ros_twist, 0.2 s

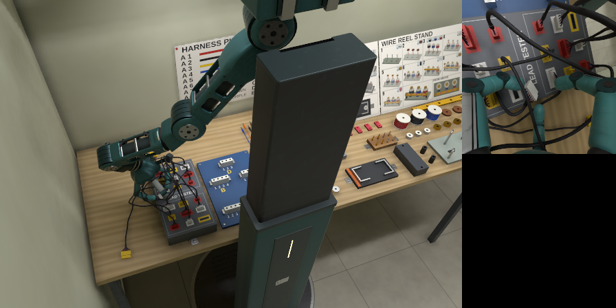R 163 282 849, -36 -33 -87, -70 72 2, 50, tips 0 -33 137, 29 17 137, -29 17 137. Base. Camera -630 386 1924, 61 -26 -75, -38 -93 2

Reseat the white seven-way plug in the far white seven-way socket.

twist: {linear: {x: 0.000, y: -0.003, z: -0.009}, angular: {x: -0.03, y: 0.03, z: -0.04}}
gripper: {position: 0.049}
thumb: {thumb_x: 0.000, thumb_y: 0.000, thumb_z: 0.000}
index: {index_x: 0.000, index_y: 0.000, index_z: 0.000}
middle: {middle_x: 0.000, middle_y: 0.000, middle_z: 0.000}
cmd_vel: {linear: {x: 0.000, y: 0.000}, angular: {z: 0.00}}
